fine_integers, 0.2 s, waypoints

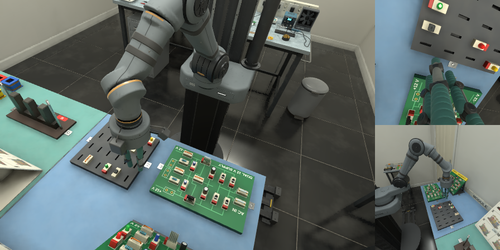R 558 -47 885, 0 0 -100, -46 -89 0, 26. Base. Camera 843 193 1466, -65 -20 -73, -39 92 9
55762,-4736,88550,30505,-7459,-62,2619,0,0,0

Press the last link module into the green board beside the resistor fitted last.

56876,-9443,88550,31421,-1229,56,2619,0,-41,0
